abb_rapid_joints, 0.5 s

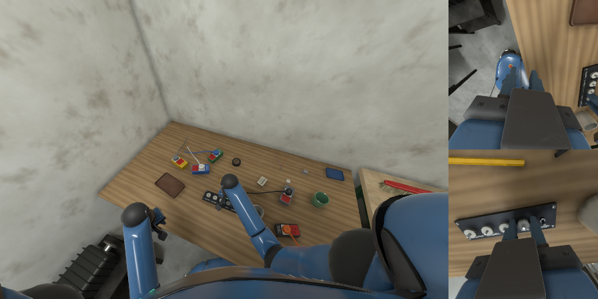R joints -22 2 103 0 -104 52, 419 -81 29, 0 0 -100, -51 -86 0, 30. L joints 8 -17 135 0 -112 27, 332 248 112, 12 1 -99, 56 -83 6, 30. Torso joints 758. Base. Camera 107 -11 831, 65 -10 -75, -15 -99 0
T_ROB_R: MoveAbsJ [-21.8,1.7,102.5,-0.2,-104.1,52.1], vmax, fine, tool0;
T_ROB_R: g_MoveTo 29.7;
T_ROB_L: MoveAbsJ [7.5,-16.8,135.5,0.1,-111.6,26.7], vmax, fine, tool0;
T_ROB_L: g_MoveTo 30.0;
Set_torso [758.1];
Set_base [0.0,0.0,0.0];

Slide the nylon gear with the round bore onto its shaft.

T_ROB_R: MoveAbsJ [-18.5,2.6,111.7,-0.1,-113.0,48.8], vmax, fine, tool0;
T_ROB_R: g_MoveTo 36.7;
T_ROB_L: MoveAbsJ [7.4,-16.8,135.5,0.1,-111.6,26.8], vmax, fine, tool0;
T_ROB_L: g_MoveTo 29.5;
Set_base [0.0,0.1,0.0];
